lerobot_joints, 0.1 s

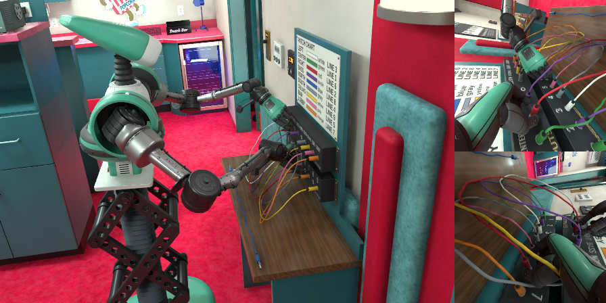R joints 51 35 -59 91 60 -39 -62, 592 -45 933, 69 1 -72, -1 100 0, 7, tips 16 31 124, 16 63 125, 7 43 71, -10 41 64, -21 39 57. L joints 55 39 -46 98 67 -57 -62, 594 92 1050, 66 1 -75, 0 100 1, 5, tips 17 -33 124, 16 -60 126, 7 -45 63, -10 -43 56, -22 -42 51. Torso joints 319. Base. Camera 216 -1347 1638, 8 91 -41, 99 -13 -8
{"right_j1.pos": 50.5, "right_j2.pos": 35.1, "right_j3.pos": -58.7, "right_j4.pos": 91.4, "right_j5.pos": 59.8, "right_j6.pos": -38.9, "right_j7.pos": -62.0, "right_grip.pos": 8, "right_thumb_x.pos": 15.5, "right_thumb_y.pos": 30.6, "right_thumb_z.pos": 124.0, "right_index_x.pos": 16.2, "right_index_y.pos": 62.7, "right_index_z.pos": 125.4, "right_middle_x.pos": 6.5, "right_middle_y.pos": 43.2, "right_middle_z.pos": 71.4, "right_ring_x.pos": -10.3, "right_ring_y.pos": 40.6, "right_ring_z.pos": 63.5, "right_little_x.pos": -21.3, "right_little_y.pos": 39.3, "right_little_z.pos": 57.0, "left_j1.pos": 55.0, "left_j2.pos": 38.9, "left_j3.pos": -45.6, "left_j4.pos": 98.1, "left_j5.pos": 67.4, "left_j6.pos": -57.0, "left_j7.pos": -62.4, "left_grip.pos": 5, "left_thumb_x.pos": 17.1, "left_thumb_y.pos": -32.8, "left_thumb_z.pos": 124.0, "left_index_x.pos": 16.1, "left_index_y.pos": -60.5, "left_index_z.pos": 125.9, "left_middle_x.pos": 6.8, "left_middle_y.pos": -44.9, "left_middle_z.pos": 62.7, "left_ring_x.pos": -10.0, "left_ring_y.pos": -42.8, "left_ring_z.pos": 56.2, "left_little_x.pos": -22.2, "left_little_y.pos": -41.6, "left_little_z.pos": 51.4, "t1.pos": 318.7, "forward.pos": 0.0, "left.pos": 0.0, "turn_left.pos": 0.0}

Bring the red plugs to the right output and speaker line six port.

{"right_j1.pos": 51.1, "right_j2.pos": 34.8, "right_j3.pos": -58.7, "right_j4.pos": 90.8, "right_j5.pos": 60.5, "right_j6.pos": -39.7, "right_j7.pos": -62.2, "right_grip.pos": 12, "right_thumb_x.pos": 15.2, "right_thumb_y.pos": 28.2, "right_thumb_z.pos": 124.3, "right_index_x.pos": 14.6, "right_index_y.pos": 65.7, "right_index_z.pos": 125.1, "right_middle_x.pos": 6.5, "right_middle_y.pos": 43.3, "right_middle_z.pos": 73.3, "right_ring_x.pos": -10.3, "right_ring_y.pos": 40.6, "right_ring_z.pos": 65.2, "right_little_x.pos": -21.3, "right_little_y.pos": 39.3, "right_little_z.pos": 58.7, "left_j1.pos": 55.0, "left_j2.pos": 38.9, "left_j3.pos": -45.6, "left_j4.pos": 98.0, "left_j5.pos": 67.4, "left_j6.pos": -56.9, "left_j7.pos": -62.4, "left_grip.pos": 10, "left_thumb_x.pos": 16.5, "left_thumb_y.pos": -29.3, "left_thumb_z.pos": 124.0, "left_index_x.pos": 15.1, "left_index_y.pos": -64.3, "left_index_z.pos": 125.9, "left_middle_x.pos": 6.8, "left_middle_y.pos": -44.9, "left_middle_z.pos": 62.6, "left_ring_x.pos": -10.0, "left_ring_y.pos": -42.9, "left_ring_z.pos": 55.9, "left_little_x.pos": -21.9, "left_little_y.pos": -41.6, "left_little_z.pos": 51.5, "t1.pos": 318.8, "forward.pos": 0.0, "left.pos": 0.0, "turn_left.pos": 0.0}
